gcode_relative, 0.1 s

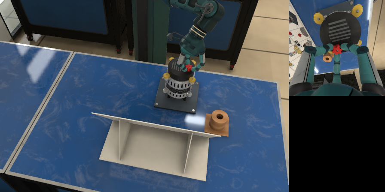R 55 557 212, 0 0 -100, -100 -1 0, 24, tips 0 -20 151, 18 11 151, -17 10 152. Base. Camera 614 1116 981, -33 -53 -78, -84 54 -1

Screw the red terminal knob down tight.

G91 G1 X0.0 Y0.0 Z0.0 A0.0 B-0.1 C-4.2 S8.6
M100 (thumb) 0.0 -2.0 0.3
M100 (index) 1.7 1.1 1.0
M100 (middle) -1.8 1.1 0.8
